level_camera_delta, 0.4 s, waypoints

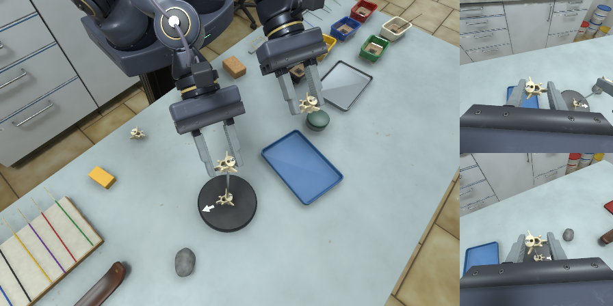R -3 403 210, 30 65 -70, -92 0 -40, 39. L 145 372 318, 33 57 -75, -91 0 -41, 39. Camera 611, 1 87 50, 100 -2 0

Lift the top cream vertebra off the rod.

R500596500500500500495 L500500500500500500495
